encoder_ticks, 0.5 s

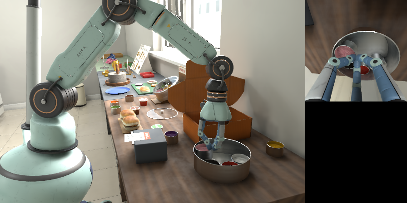R joints 38 28 94 -2 53 11, 365 -339 69, -14 -9 -99, 68 -73 -3, 0, tips 0 -9 146, 5 2 145, -2 4 145. Torso joints 167. Base. Camera -127 -826 444, 47 83 -30, 86 -51 -5
2475,2361,3116,2020,2653,2175,0,0,-9,146,5,2,145,-2,4,145,167,0,0,2048

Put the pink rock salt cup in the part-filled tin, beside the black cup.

2474,2383,3129,2019,2618,2178,2,0,4,139,-10,-6,135,11,-6,135,167,0,0,2048
